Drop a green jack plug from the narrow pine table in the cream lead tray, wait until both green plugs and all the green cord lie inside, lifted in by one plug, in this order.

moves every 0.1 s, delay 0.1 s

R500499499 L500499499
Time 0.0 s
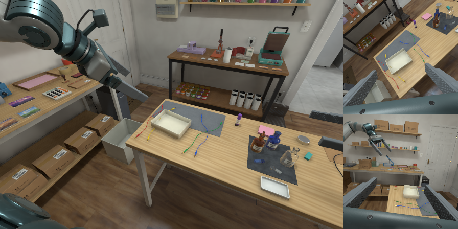C539 R601571331413507549549507587128e633623241 L471557366544573552553526419128e364498296

L499499499
L498500500
L495501502500498499500
L491503505499497498500
L487505508499495497500
L484507511498494496500
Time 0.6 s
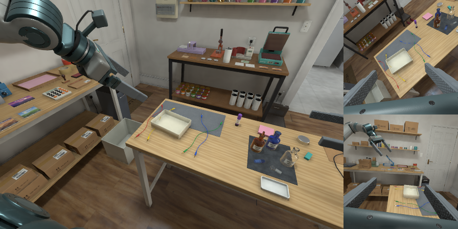C539 R601571331413507549549507587128e633623241 L469558367544573553555524420128e362500296

L481510513498493496500e486527505
L479513515497492495500
L477517517496491494500
L476522518495491494500e484542509
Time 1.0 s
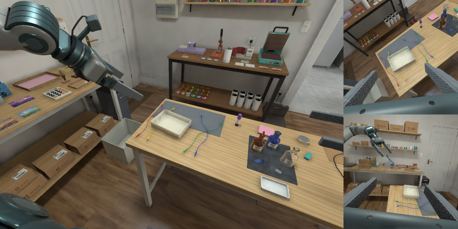C539 R601571331413507549549507587128e633623241 L464561371543572554561520424128e358508297

L477527518494490494500e484547511
L479532518494490494500e487552514
L483538518493490494500e490554516
L487543517492491494500e494557519
